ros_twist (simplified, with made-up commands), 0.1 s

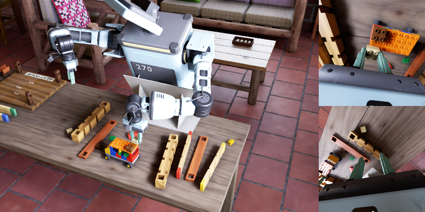R 383 -339 308, 1 -2 -100, -62 -78 1, 42. L 501 85 131, 1 0 -100, -9 -100 0, 31. Base. Camera 1618 722 1244, -74 -34 -58, -40 92 -2

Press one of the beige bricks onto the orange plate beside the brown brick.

right_twist: {linear: {x: 0.000, y: 0.000, z: 0.000}, angular: {x: 0.00, y: 0.00, z: 0.00}}
right_gripper: {position: 0.042}
left_twist: {linear: {x: 0.000, y: 0.000, z: 0.000}, angular: {x: 0.00, y: 0.00, z: 0.00}}
left_gripper: {position: 0.000}
cmd_vel: {linear: {x: 0.000, y: 0.000}, angular: {z: 0.00}}
